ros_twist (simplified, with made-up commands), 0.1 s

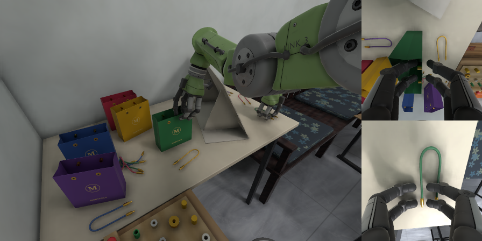R 460 -415 2, -1 -7 -100, -11 -99 7, 17, tips 18 -17 131, 18 16 130, -18 16 130, -18 -16 130. L 589 30 145, 6 34 -94, -99 16 0, 18, tips 18 17 147, 18 -17 147, -18 -17 147, -18 17 147. Base. Camera 178 370 509, 63 -50 -59, -63 -77 -2

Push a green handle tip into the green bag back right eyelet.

right_twist: {linear: {x: -0.002, y: -0.007, z: -0.021}, angular: {x: 0.00, y: 0.00, z: 0.00}}
right_gripper: {position: 0.017}
right_thumb: {thumb_x: 0.000, thumb_y: 0.000, thumb_z: 0.000}
right_index: {index_x: 0.000, index_y: 0.000, index_z: 0.000}
right_middle: {middle_x: 0.000, middle_y: 0.000, middle_z: 0.000}
right_ring: {ring_x: 0.000, ring_y: 0.000, ring_z: 0.000}
left_twist: {linear: {x: 0.000, y: 0.000, z: 0.000}, angular: {x: 0.00, y: 0.00, z: 0.00}}
left_gripper: {position: 0.018}
left_thumb: {thumb_x: 0.000, thumb_y: 0.000, thumb_z: 0.000}
left_index: {index_x: 0.000, index_y: 0.000, index_z: 0.000}
left_middle: {middle_x: 0.000, middle_y: 0.000, middle_z: 0.000}
left_ring: {ring_x: 0.000, ring_y: 0.000, ring_z: 0.000}
cmd_vel: {linear: {x: 0.000, y: 0.000}, angular: {z: 0.00}}
